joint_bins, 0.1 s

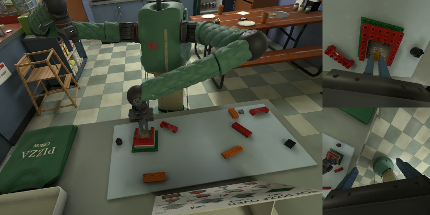R joints 115 65 -84 121 -65 108 -87, 577 -324 386, 0 0 -100, -52 -85 0, 110. L joints 104 29 -111 103 99 -74 82, 754 33 69, 0 0 -100, 20 -98 0, 13. Torso joints 577. Base. Camera 1290 278 715, -72 -20 -66, -20 98 -8

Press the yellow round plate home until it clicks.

128 128 128 128 128 128 128 255 128 128 128 128 128 128 128 31 128 128 128 128
